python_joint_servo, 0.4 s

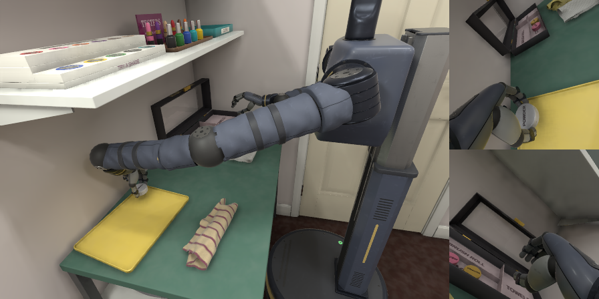R joints -11 61 -22 130 -42 -44 92, 503 -286 596, 76 1 -65, 65 1 76, 28, tips 15 25 124, 21 68 125, 4 68 125, -12 68 122, -27 71 109. L joints 72 30 -73 29 113 -72 -82, 676 295 503, 0 0 -100, -32 95 0, 46, tips 15 -16 124, 24 -76 125, 6 -77 125, -10 -41 57, -21 -41 52. Torso joints 684. Base. Camera 141 797 1021, 33 -80 -50, -94 -35 -6
right.servo_j([-0.187, 1.063, -0.379, 2.270, -0.741, -0.764, 1.609])
right.gripper.move(0.028)
right.move_thumb(0.015, 0.025, 0.124)
right.move_index(0.021, 0.068, 0.125)
right.move_middle(0.004, 0.068, 0.125)
right.move_ring(-0.012, 0.068, 0.122)
right.move_little(-0.027, 0.071, 0.109)
left.servo_j([1.255, 0.516, -1.283, 0.511, 1.973, -1.252, -1.438])
left.gripper.move(0.046)
left.move_thumb(0.015, -0.016, 0.124)
left.move_index(0.024, -0.076, 0.125)
left.move_middle(0.006, -0.077, 0.125)
left.move_ring(-0.010, -0.041, 0.057)
left.move_little(-0.021, -0.041, 0.052)
torso.move(0.684)
base.move(0.000, 0.000, 0.000)

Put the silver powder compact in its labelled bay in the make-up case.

right.servo_j([-0.189, 1.062, -0.378, 2.270, -0.743, -0.763, 1.611])
right.move_thumb(0.015, 0.026, 0.124)
right.move_little(-0.028, 0.071, 0.109)
left.servo_j([1.277, 0.646, -1.383, 0.936, 1.957, -1.106, -1.131])
left.gripper.move(0.031)
left.move_thumb(0.016, -0.029, 0.122)
left.move_index(0.023, -0.069, 0.124)
left.move_middle(0.006, -0.069, 0.123)
left.move_ring(-0.010, -0.042, 0.056)
left.move_little(-0.021, -0.042, 0.051)
